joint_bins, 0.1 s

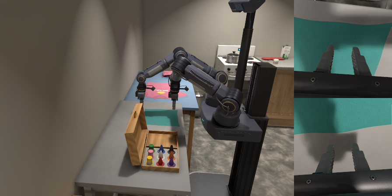R joints -22 64 -30 64 8 58 2, 609 -138 96, 0 0 -100, -2 100 0, 31. L joints -23 67 35 90 -56 61 87, 366 -143 97, 0 0 -100, -2 100 0, 32. Torso joints 579. Base. Camera 414 1358 783, 9 -92 -38, -99 -10 0

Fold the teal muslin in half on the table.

128 128 128 127 128 128 128 72 128 128 128 128 128 128 128 75 128 121 121 128
